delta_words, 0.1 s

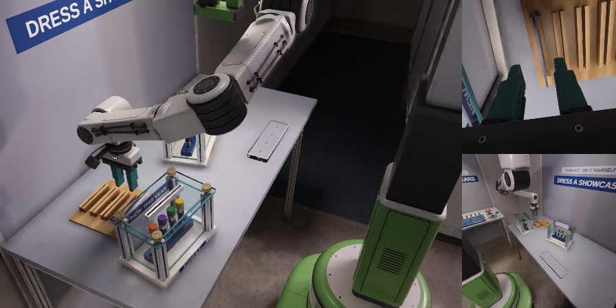R -282 749 834, -1 100 0, -91 -1 42, 35. Base. Camera 906, 1 61 79, 100 -1 0

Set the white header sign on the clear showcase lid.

R right 1 down 6 away 3 tipaway 0 B500500500
